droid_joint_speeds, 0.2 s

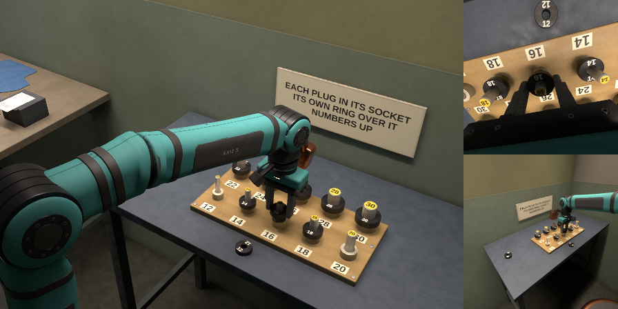R joints 17 0 104 0 76 -13, 620 -175 53, -1 0 -100, 7 100 0, 44. Camera -194 -516 830, 71 41 -58, 50 -86 0

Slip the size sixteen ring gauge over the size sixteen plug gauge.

[0.00, 0.02, 0.08, 0.00, -0.09, 0.00, 0.65]
